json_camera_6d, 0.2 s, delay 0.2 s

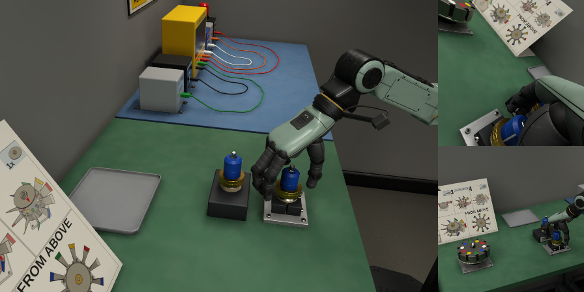R 144 81 773, -5 86 51, -94 13 -32, 87, tips 20 3 149, 31 109 150, 9 109 150, -13 48 80. Camera 517, 6 -86 -51
{"arm": {"position": [0.144, 0.081, 0.773], "rotation": [0.338, 0.500, -0.798, -0.940, 0.132, -0.315], "gripper": 0.087, "thumb": [0.020, 0.003, 0.149], "index": [0.031, 0.109, 0.150], "middle": [0.009, 0.109, 0.150], "ring": [-0.013, 0.048, 0.080]}}

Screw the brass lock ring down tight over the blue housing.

{"arm": {"position": [0.143, 0.081, 0.772], "rotation": [0.744, 0.377, -0.552, -0.666, 0.351, -0.658], "gripper": 0.088, "thumb": [0.020, 0.002, 0.149], "index": [0.031, 0.109, 0.150], "middle": [0.009, 0.109, 0.150], "ring": [-0.013, 0.049, 0.079]}}
